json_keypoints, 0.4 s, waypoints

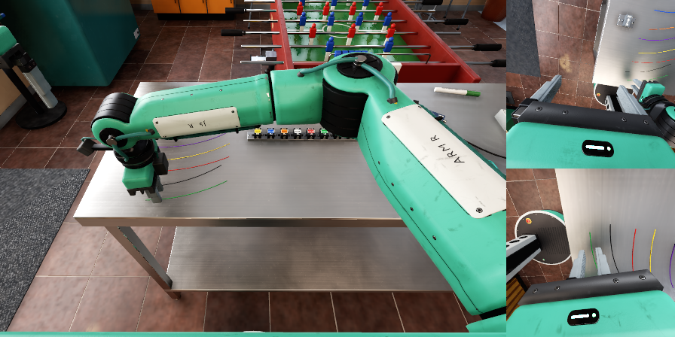R 466 221 32, 0 0 -100, 99 13 0, 20. L 533 437 234, 0 0 -100, 0 -100 0, 110. Camera 132 4 522, 64 0 -77, 0 -100 0
{"right": {"points": [466.3, 221.8, 152.2, 446.3, 218.8, 32.3, 486.2, 224.1, 32.2]}, "left": {"points": [533.5, 437.2, 354.1, 533.2, 372.1, 234.1, 533.2, 502.1, 234.0]}}

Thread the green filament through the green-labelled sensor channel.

{"right": {"points": [470.0, 223.0, 140.6, 452.4, 220.3, 20.6, 487.1, 224.6, 20.6]}, "left": {"points": [533.4, 437.0, 354.2, 533.2, 372.0, 234.2, 533.3, 502.0, 234.2]}}
